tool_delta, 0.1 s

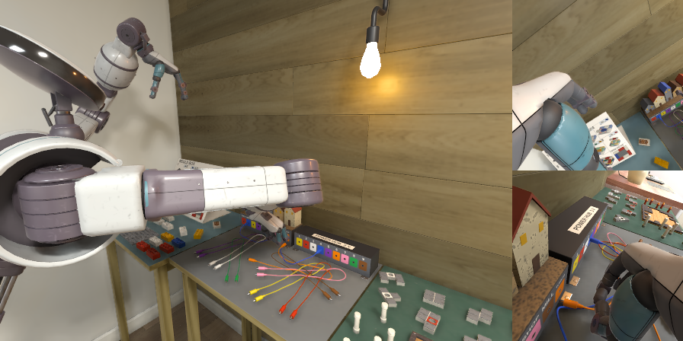R 79 534 981, 19 96 20, 73 0 -68, 0, tips 23 50 131, 29 63 134, 9 55 81. L -358 -77 1110, 0 100 0, -69 0 -73, 119, tips 21 14 152, 30 -130 154, 6 -130 154. Base. Camera 570, 0 22 98, 100 2 0

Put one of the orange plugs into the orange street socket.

R500500500500500500501t501497501i500504501m500500498 L500500500
